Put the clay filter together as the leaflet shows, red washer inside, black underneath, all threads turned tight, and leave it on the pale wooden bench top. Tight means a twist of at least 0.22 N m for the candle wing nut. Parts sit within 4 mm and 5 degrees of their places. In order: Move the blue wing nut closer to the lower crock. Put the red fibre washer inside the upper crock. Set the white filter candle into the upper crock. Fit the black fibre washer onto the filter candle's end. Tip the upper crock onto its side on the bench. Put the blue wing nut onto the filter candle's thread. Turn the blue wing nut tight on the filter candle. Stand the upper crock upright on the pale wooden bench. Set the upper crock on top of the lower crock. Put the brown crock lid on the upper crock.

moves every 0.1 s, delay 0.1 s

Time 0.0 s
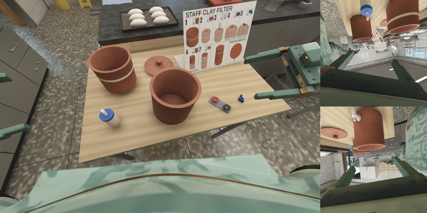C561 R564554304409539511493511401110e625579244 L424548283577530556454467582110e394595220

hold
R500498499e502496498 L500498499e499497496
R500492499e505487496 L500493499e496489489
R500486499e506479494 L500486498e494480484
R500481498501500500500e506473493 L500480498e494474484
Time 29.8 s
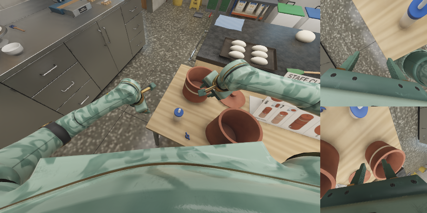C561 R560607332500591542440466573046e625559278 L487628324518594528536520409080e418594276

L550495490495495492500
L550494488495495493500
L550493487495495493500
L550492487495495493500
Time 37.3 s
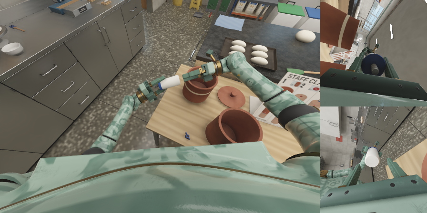C561 R531597345406534494526581552076e611577282 L510605346586473543467406508053e439609255

R499499499
hold
hold
hold
hold
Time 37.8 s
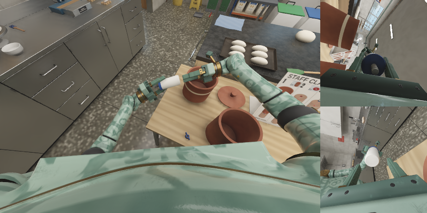C561 R531597345406533494526581552076e611578281 L510605346586473543467406508053e439609255

hold
R499500499 L500499499
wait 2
R500499499
hold
R499499499
R495499498
R489500498500501499500
R482503498
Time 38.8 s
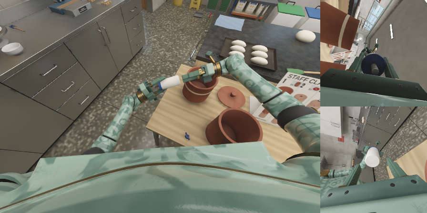C561 R529597344406533494526581552076e610578281 L510605346586473543467406508053e439609255

R478506498
R477508498
R478507498
R485504498
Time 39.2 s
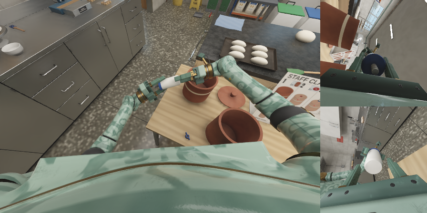C561 R520600344406534495527581552076e605582283 L510605346586473543467406508053e440609254

R493502499
hold
hold
R500499499500500500460
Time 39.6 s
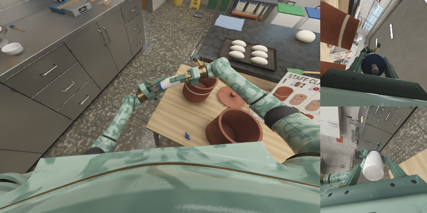C561 R517601344406534495527581552076e604582284 L510605346586473543467406508053e439609255

R500499499500500500460
R500500500500500500460
R500499500500500500490 L500499499
R500499500500500500490
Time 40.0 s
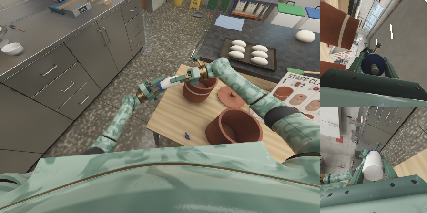C561 R517601343406534495527581552050e604582284 L510605346586473543467406508053e439609255

R500499499500500500490
hold
hold
R500500500
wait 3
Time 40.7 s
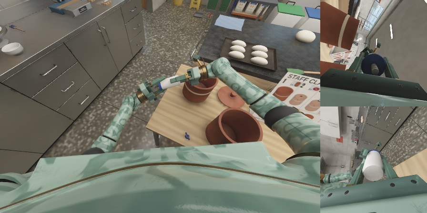C561 R517601343406534495527581552050e604582284 L510605346586473543467406508053e439609254

R521493502502500496500 L500499499500501500527
R543486504503499491500 L496500499
R554481507504499487500 L476508498
R551480509505498486500 L460514496
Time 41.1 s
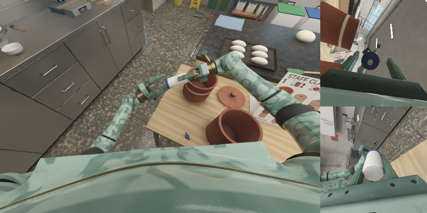C561 R529598344410543495534577554050e609578283 L508605346587473542467406509080e439609255

R549480512505497485500 L457516497500498503500
R550481514505497484500 L464514498499496508500
R549483516505497483500 L474511499498494512500
R547486519505496483500 L480509501497493515500
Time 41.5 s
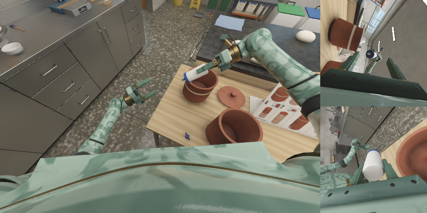C561 R551589350422563496548563561049e618564284 L491612345587481546475404509080e429609251

R539492521505496482500 L483508502497493516500
R531498522505496482500 L482508502497493516500
R521505521504495482500 L482508501496494517500
R514512521504495482500 L482507500496494517500
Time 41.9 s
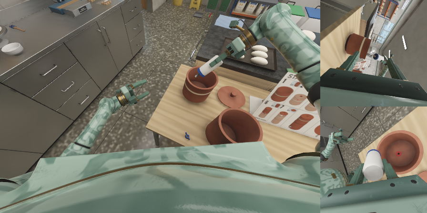C561 R568588360445583496559543569049e615554293 L482617346582509557502401513080e412605247

R505520520504496481500 L481506499497494517500
R497526518504496481500 L481506498497495517500
R490531516504495482500 L480506497496496517500
R486535514503494482500 L479506496495496517500
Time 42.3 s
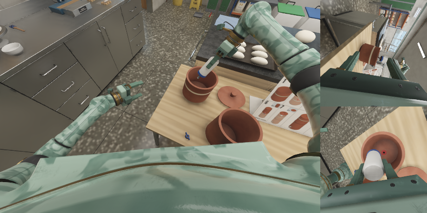C561 R568598367467594497563525574049e608555299 L475619346573529562523404518080e401599248

R485537511503494482500 L479506495495496517500
R486538509503495483500 L478506494495496518500
R491539505502496485500 L477506492495496518500
R496537501501496489500 L476505491495497518500
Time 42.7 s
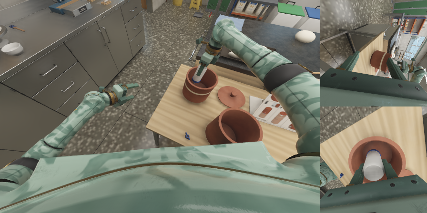C561 R562615372492600498561506579049e595559306 L465622343558552563546415526080e396596247

R499522500501498494500 L476505489494497517500
R500506500501499498500 L476505488494497517500
L474505486494498518500
L474505485493499518500
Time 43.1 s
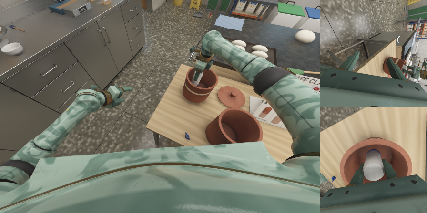C561 R562623372500600499559501581049e589563307 L454624339539570560565433535080e392594246

L474505484493499517500
L473505482492499517500
L473505481491499517500
L473505480491499517500e494494501
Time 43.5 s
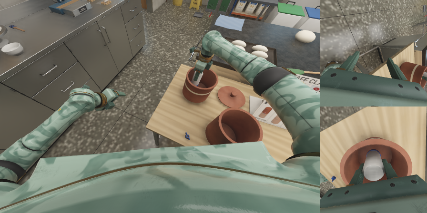C561 R562623372500600499559501581049e589563307 L440626331514584552580460544080e386588246

L473505480491499517500
L475505481491499515500
L485503488494500509500
L495501495
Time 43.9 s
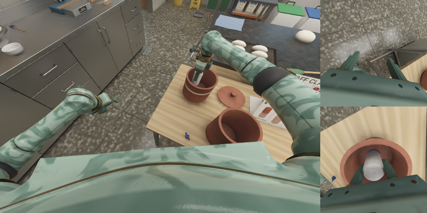C561 R562623372500600499559501581049e589563307 L430627324496590543586481548080e385586246

hold
hold
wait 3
L501501499
hold
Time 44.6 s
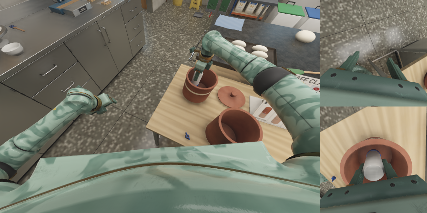C561 R562623372500600499559501581049e589563307 L430628323495591542586482548080e384586246

hold
hold
R510501491
R519503484
R516504488
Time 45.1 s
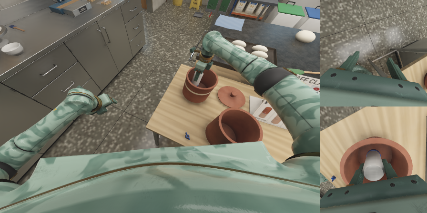C561 R563623371501600499559501581049e592563305 L430628323496591542586482548080e385586246

R506504496
R500504500499500499500
R498504500
R500504500
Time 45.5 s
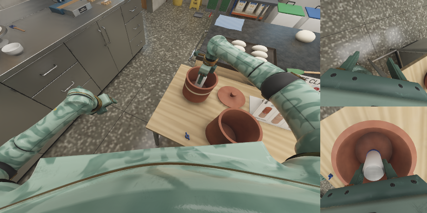C561 R567626368501600498559501581049e595565303 L430628323495591542586482548080e384586246

R501504500
R501502500
hold
hold
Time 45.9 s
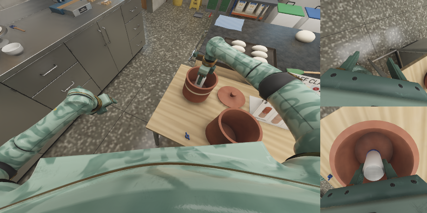C561 R567627368501600498559501581049e594565304 L430628323495591542586482548080e384586247

hold
R501501499
hold
R501500498
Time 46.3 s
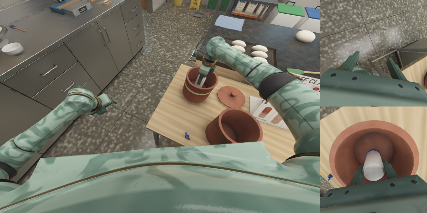C561 R567627368501600498559501581049e594565303 L430628323495591542586482548080e384586247

R500500498
hold
R499500500500500500500
hold
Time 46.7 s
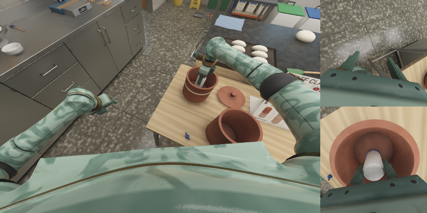C561 R567627368501600498559501581049e595565303 L430628323495591542586482548080e384586246

R499500501
R499500501
hold
R500500501
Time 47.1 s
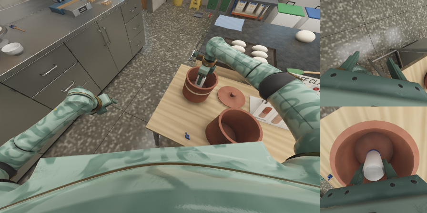C561 R567627368501600498559501581049e594565303 L430628323495591542586482548080e384586247

R501500501
hold
R502500500
hold
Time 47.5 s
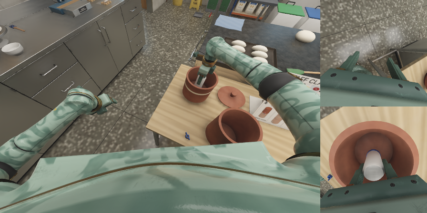C561 R567627368501600498559501581049e594565303 L430628323495591542586482548080e384586246

R501499499
R500499498
R500499498
R500499498
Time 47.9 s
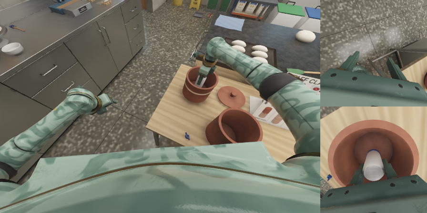C561 R568627368501600499559501581049e595565303 L430628323495591542586482548080e384586246

R499499498
R499499499
hold
R500500500
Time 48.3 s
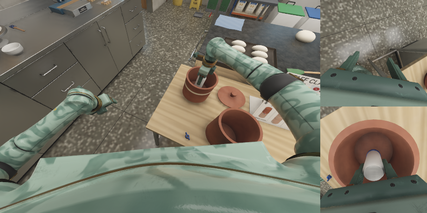C561 R567627368501600499559500581049e595565303 L430628323495591542586482548080e384586246

hold
hold
hold
R500509499
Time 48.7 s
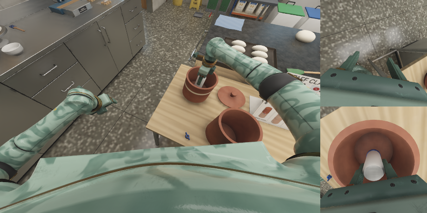C561 R567628368501600498559501581049e594565303 L430628323495591542586482548080e384586246

R500518499
R499515499
R499507499500500500522
hold
